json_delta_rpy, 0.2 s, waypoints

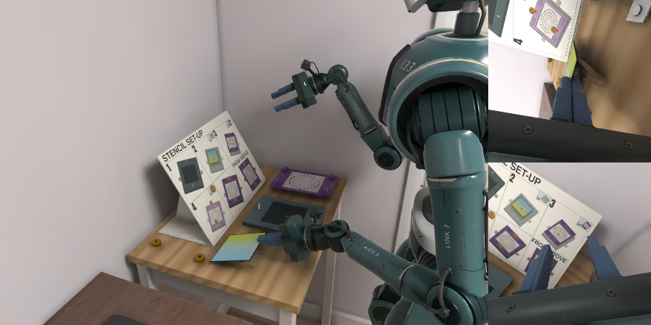R 503 -249 321, 87 27 -41, 47 -71 52, 46. L 411 127 53, 94 0 -33, -33 0 -94, 0. Base. Camera 115 861 674, 38 -81 -44, -91 -40 -4

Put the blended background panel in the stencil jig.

{"left": {"position": {"x": 0.0, "y": 0.0, "z": 2.5}, "rotation": {"roll": 0.0, "pitch": -0.1, "yaw": 0.0}}, "base": {"forward": -0.1, "left": 0.2, "turn_left": 0.0}}
